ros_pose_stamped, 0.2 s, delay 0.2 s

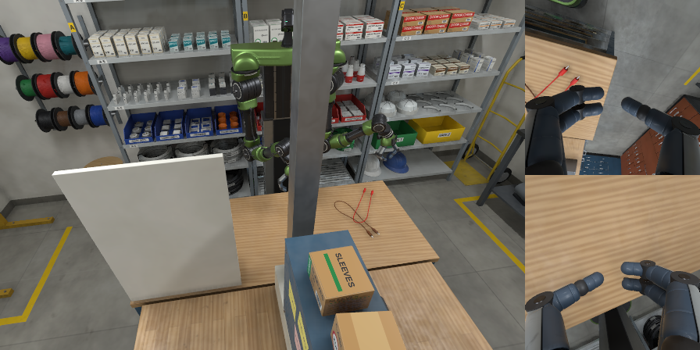R 440 -67 124, 26 -27 -93, -24 -95 21, 21, tips 0 -20 130, 12 19 131, -12 19 131. L 304 522 151, 22 4 -97, -17 98 0, 22, tips 0 20 130, 12 -19 131, -12 -19 130. Base. Camera 1509 -314 1113, -78 9 -63, 14 99 -3
right_pose: {position: {x: 0.4400, y: -0.0672, z: 0.1239}, orientation: {x: 0.976, y: -0.103, z: 0.147, w: 0.122}}
right_gripper: {position: 0.0215}
right_thumb: {thumb_x: 0.0000, thumb_y: -0.0198, thumb_z: 0.1296}
right_index: {index_x: 0.0115, index_y: 0.0188, index_z: 0.1307}
right_middle: {middle_x: -0.0115, middle_y: 0.0188, middle_z: 0.1306}
left_pose: {position: {x: 0.3040, y: 0.5216, z: 0.1515}, orientation: {x: -0.087, y: 0.990, z: 0.010, w: 0.112}}
left_gripper: {position: 0.0216}
left_thumb: {thumb_x: 0.0000, thumb_y: 0.0197, thumb_z: 0.1296}
left_index: {index_x: 0.0115, index_y: -0.0188, index_z: 0.1308}
left_middle: {middle_x: -0.0115, middle_y: -0.0191, middle_z: 0.1303}
base: {forward: 0.0000, left: 0.0000, turn_left: 0.000}

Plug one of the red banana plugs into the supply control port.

right_pose: {position: {x: 0.4120, y: 0.0114, z: 0.1022}, orientation: {x: 0.964, y: -0.261, z: -0.054, w: -0.004}}
right_gripper: {position: 0.0213}
right_thumb: {thumb_x: 0.0000, thumb_y: -0.0198, thumb_z: 0.1298}
right_index: {index_x: 0.0115, index_y: 0.0186, index_z: 0.1307}
right_middle: {middle_x: -0.0115, middle_y: 0.0187, middle_z: 0.1306}
left_pose: {position: {x: 0.3039, y: 0.5214, z: 0.1516}, orientation: {x: -0.087, y: 0.990, z: 0.010, w: 0.112}}
left_thumb: {thumb_x: 0.0000, thumb_y: 0.0195, thumb_z: 0.1295}
left_index: {index_x: 0.0115, index_y: -0.0195, index_z: 0.1303}
left_middle: {middle_x: -0.0115, middle_y: -0.0198, middle_z: 0.1302}
base: {forward: 0.0001, left: 0.0001, turn_left: 0.000}
